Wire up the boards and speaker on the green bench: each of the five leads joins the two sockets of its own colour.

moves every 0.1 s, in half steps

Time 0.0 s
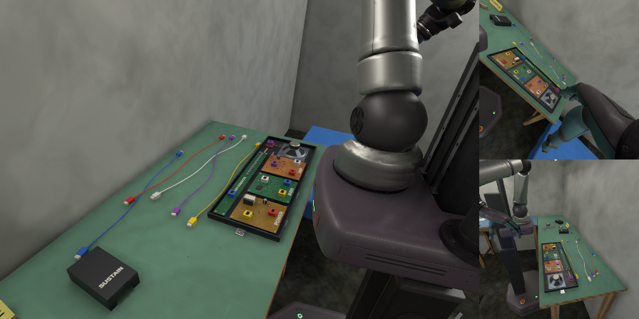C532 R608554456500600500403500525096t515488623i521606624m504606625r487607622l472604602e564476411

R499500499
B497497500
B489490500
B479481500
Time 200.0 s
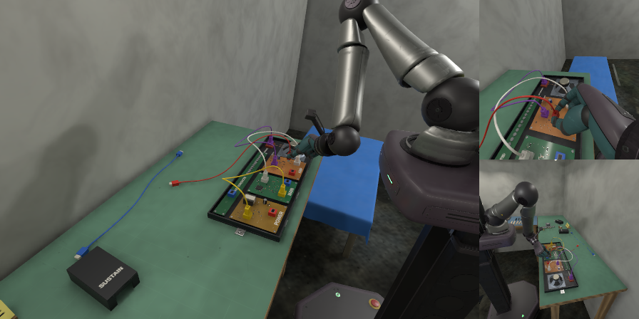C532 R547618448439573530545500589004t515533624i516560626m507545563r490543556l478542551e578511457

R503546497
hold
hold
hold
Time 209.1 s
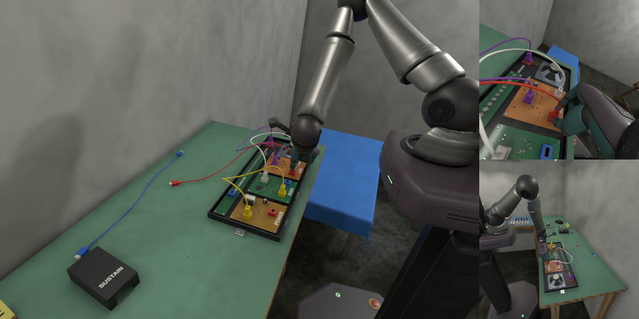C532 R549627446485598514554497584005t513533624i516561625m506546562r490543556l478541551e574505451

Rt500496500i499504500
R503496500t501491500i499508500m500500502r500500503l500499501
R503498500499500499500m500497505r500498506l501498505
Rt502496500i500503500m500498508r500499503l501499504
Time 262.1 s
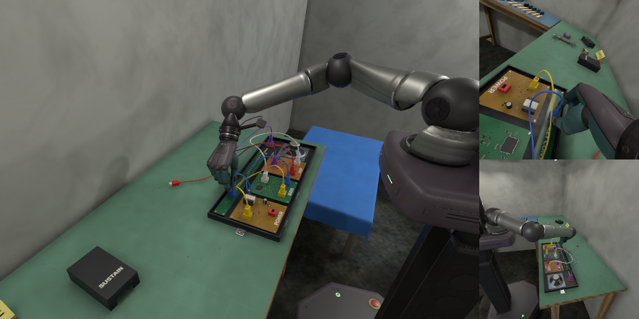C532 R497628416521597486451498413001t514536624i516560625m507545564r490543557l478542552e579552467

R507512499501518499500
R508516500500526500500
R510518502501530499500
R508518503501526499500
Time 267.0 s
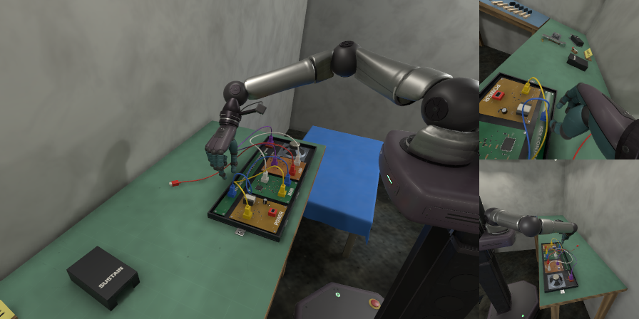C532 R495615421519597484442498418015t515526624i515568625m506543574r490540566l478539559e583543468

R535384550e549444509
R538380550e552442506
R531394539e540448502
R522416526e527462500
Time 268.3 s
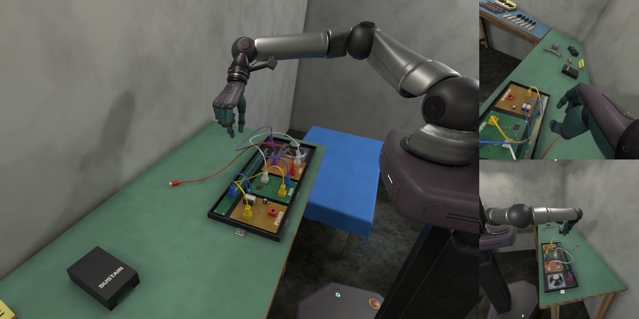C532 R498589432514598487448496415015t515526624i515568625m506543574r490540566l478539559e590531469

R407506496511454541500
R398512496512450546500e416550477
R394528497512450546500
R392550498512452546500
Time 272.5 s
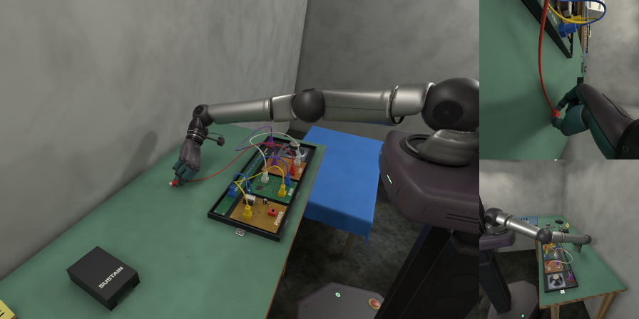C532 R454636432440576476537500407003t515534624i516559625m506544571r490540563l479539557e555574447

R503488500t501506498i501494498m500500497r500500497
R503476500m500500497r500500497l500500498
R501456499m500500497r500500497l500500498
R501446499m500500497l500501498
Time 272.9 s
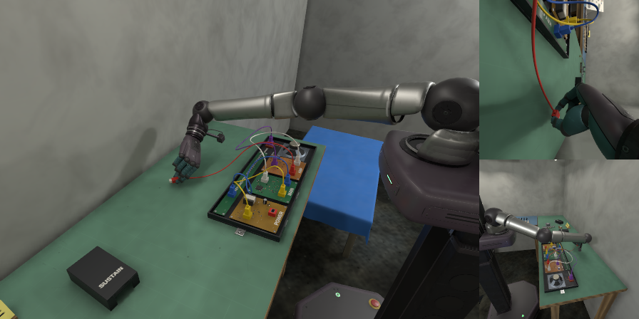C532 R454632432439576476537500407004t515533624i516560625m506544567r490540559l479540553e555572448

R501454499
Rm500500497r500501498l500501499
hold
hold
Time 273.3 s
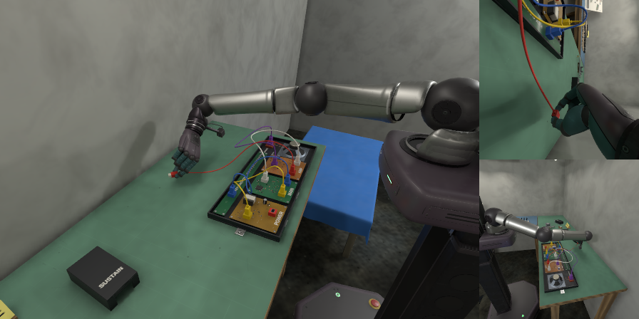C532 R454627432440576476537500407004t515533624i516560625m507544564r490541557l478541552e556569450

Rm500501500r500502499l500500499
hold
hold
R507492496500508497500
R513482493500516494500
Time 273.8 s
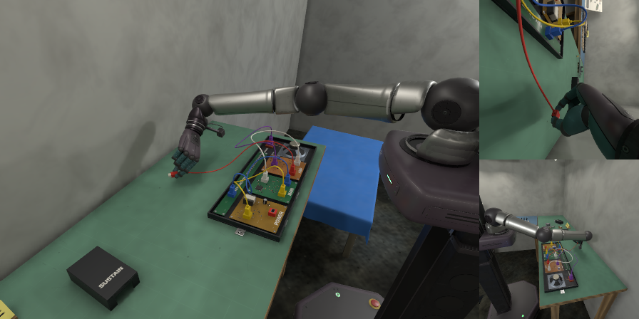C532 R454627432440576477536500407004t515533624i516560625m507545564r490543557l478541551e557569451

R522464488502532487500e556488546
R529450481504544483500
R535442476502554479500
R538438473501560477500
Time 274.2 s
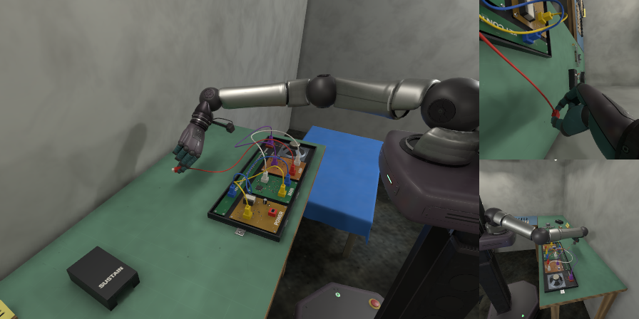C532 R457622431442581489518499402004t515533624i516560625m507545564r490543557l478541551e568565460

R539444475492564477500
R539448475487566477500
R538456476481566479500i501493498m500500499
R536458477477564481500t501509498i501491498
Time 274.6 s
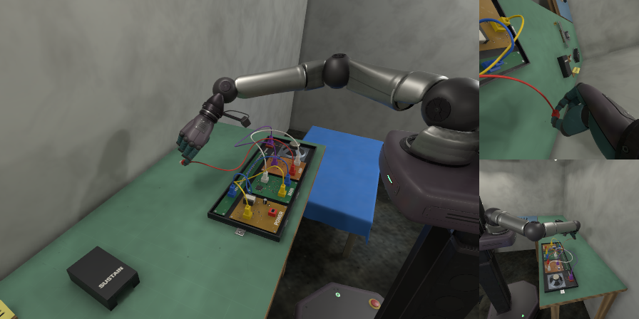C532 R465611427455589507474495403004t515533624i516560625m507545564r490543557l478541551e578550466

R538462479475564482500t501511497i501489497r499500499l500501500e538416511
R536464480474564483500t501512497i502488496
R535464479475562485500t501514496i502486495
R535464482475562485500t502515495i503484494
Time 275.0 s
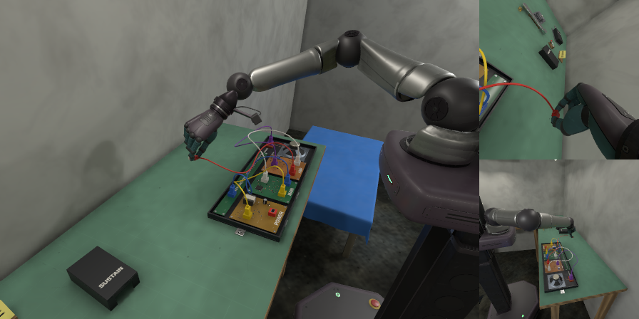C532 R471605424468594508439486422003t515534624i516560625m507545563r490543556l478542551e583534467

R535464482475564482500t502516494i503484494
R536464480475564482500
R535464482475566482500
R535464482475566482500
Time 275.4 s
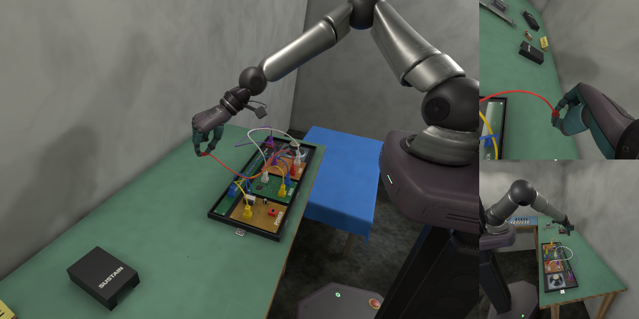C532 R478600420480598504413485452003t515534624i516560625m507545563r490543556l478542551e582506456

R535462484475566482500t501510497i501489496r500501500
R535462484475564482500t501508498i501490497
R534462487477564483500t501506499i501493498
R536464486477564483500i501493498
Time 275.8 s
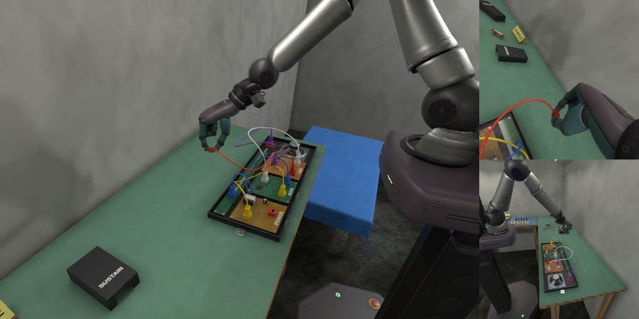C532 R484594417491599495401491491004t515533624i516560625m507545563r490543556l478542551e579484435

R537470485476564489500t501507498
R540476482478564496500t501509497i501492497
R545486481481562506500t501511496i501490496
R549494479484562515500t501508498i501492498
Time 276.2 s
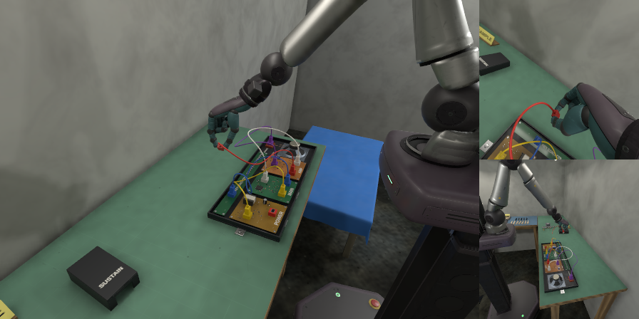C532 R490590414492599485403496525004t515533624i516560625m507545563r490543556l478542551e578472412

R550500478486562524500t501507498i501493498
R552502479488564528500i501492498e489486388
R552504482489564526500t501510497i501490497
R553506484489564526500t502511497i502489496
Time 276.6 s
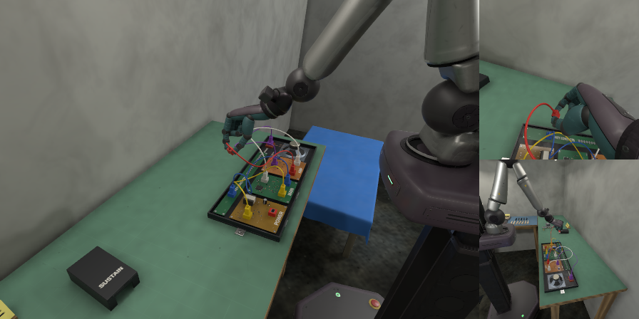C532 R498590409469594483424487563004t515533624i516560625m507545563r490543556l478542551e576469392

R556508481489564526500t502513496i502487495
R556510478489564526500t502515495i503485495
R558510477489566526500t502517494i503484494
R556510475486566526500
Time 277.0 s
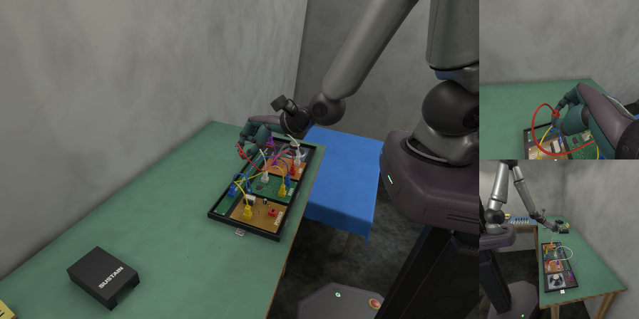C532 R506591406450586492456482588003t515534624i517559625m507545563r490543556l478542551e574470382

R553510475486566526500
R552510474486564526500
R551510475489562526500
R549510474489562526500
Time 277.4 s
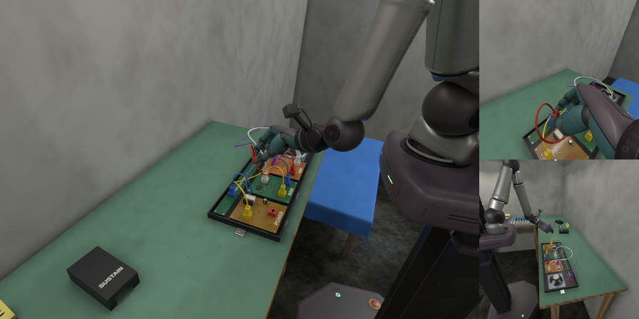C532 R514592402436577508495486599003t515534624i517559625m507545563r490543556l478542551e569473373

R549512474486564526500
R548514472486562526500
R543530476488554522500
R533550480491542517500
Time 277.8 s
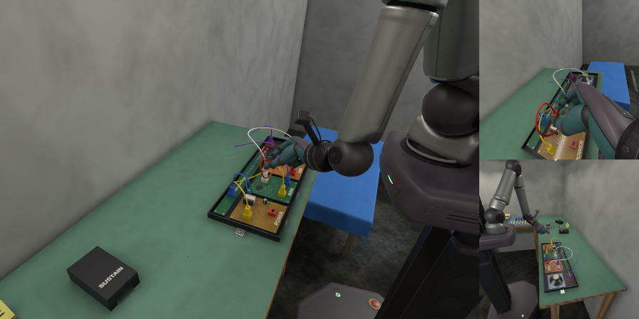C532 R522594398431567527532495594003t515534624i517559625m507545563r490543556l478542551e564478366

R520578489494528511500
R509598495t502511497i501489496
R506610500t501506498i500494498
R504608502
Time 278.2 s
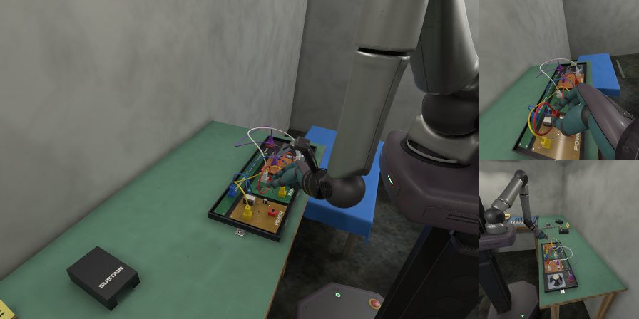C532 R524607397432565534544499590003t515534624i516560625m507545563r490543556l478542551e551492358

R504588502t501508497i501491497e449586463
R504562502t502511497i502490497
R503534500t502512497i502488496
Rt501507498i501493498
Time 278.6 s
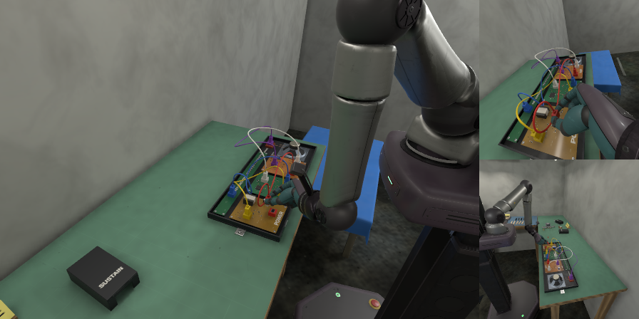C532 R525622397432565534544499590003t516534624i516560625m507545563r490543556l478542551e543505353

hold
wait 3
R503498503
hold
hold
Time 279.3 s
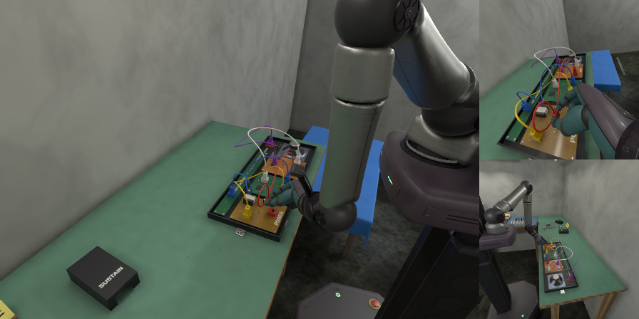C532 R525623397432565534544499590004t516533624i516560625m507545563r490543556l478542551e543505353

R503500503
hold
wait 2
R503514503504498499500
R501526504506496495500t501506499i501494498m500500501r500499500l501499500
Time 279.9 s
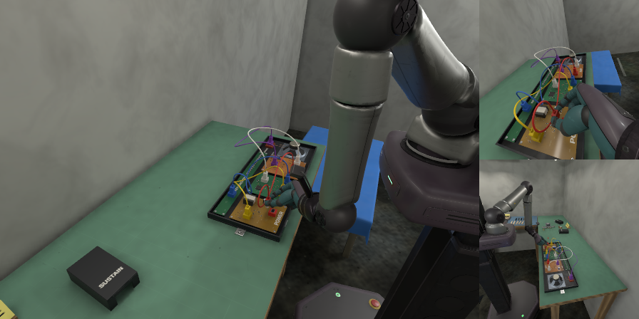C532 R525624397432565534543498590004t516533624i516560625m507545563r490543556l478542551e543506353

R500522503499496479500t500505499r500499501l501499501
R500506503489500464500
R500494503479504454500i500495499m500500501r500500501
R500492503475504449500
